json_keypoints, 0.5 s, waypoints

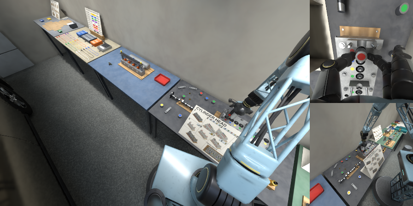R 632 -195 136, 3 8 -100, 93 -36 0, 29, tips 0 -27 175, 30 101 175, 0 25 178, -30 95 177. Base. Camera 7 228 938, 54 20 -82, 35 -94 0
{"arm": {"points": [628.3, -205.2, 255.3, 609.8, -186.6, 135.7, 655.2, -204.1, 135.8], "thumb": [0.0, -27.3, 175.3], "index": [30.3, 101.1, 174.5], "middle": [0.0, 24.6, 177.7], "ring": [-30.3, 94.6, 176.5]}, "base": [0.0, 0.0, 0.000]}

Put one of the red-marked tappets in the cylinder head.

{"arm": {"points": [627.6, -206.3, 245.2, 616.6, -189.2, 125.7, 648.4, -201.5, 125.8], "thumb": [0.0, -19.9, 173.1], "index": [30.3, 107.4, 170.0], "middle": [0.0, 10.9, 173.4], "ring": [-30.3, 94.5, 176.6]}, "base": [0.2, 0.0, 0.000]}
